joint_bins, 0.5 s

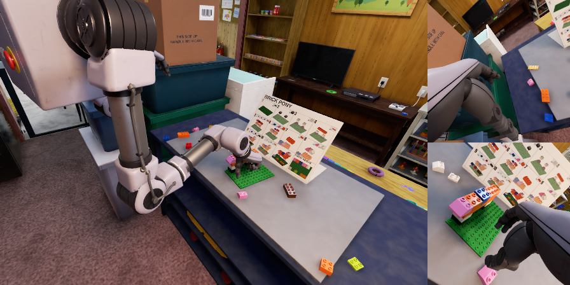R joints -8 4 109 -1 -64 8, 434 -298 97, 0 0 -100, 99 -11 0, 58, tips 15 11 124, 24 83 125, 5 84 125, -11 40 67, -27 38 59. L joints 20 2 131 2 -114 1, 470 275 352, 0 0 -100, -100 0 0, 96, tips 15 12 123, 26 -105 124, 5 -106 125, -16 -106 122, -40 -102 103. Torso joints 700. Base. Camera -163 -605 642, 66 52 -53, 65 -76 5

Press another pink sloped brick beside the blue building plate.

113 120 116 75 141 211 153 128 128 128 128 128 128 128 128 128 128 128 128 128 128 128 128 128 128 128 128 128 255 128 128 128 128 128 128 128 128 128 128 128 128 128 128 128 128 128 128 128
